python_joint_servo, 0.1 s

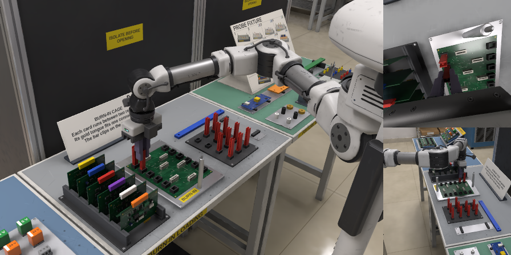R joints 17 96 -98 95 -85 81 -119, 708 270 76, 0 1 -100, 27 -96 -1, 14. Torso joints 641. Base. Camera -121 686 737, 70 -49 -52, -55 -83 5
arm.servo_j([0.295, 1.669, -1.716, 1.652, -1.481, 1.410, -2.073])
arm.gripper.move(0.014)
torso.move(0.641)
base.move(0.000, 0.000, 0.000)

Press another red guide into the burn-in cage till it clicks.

arm.servo_j([0.290, 1.653, -1.732, 1.644, -1.496, 1.396, -2.075])
arm.gripper.move(0.000)
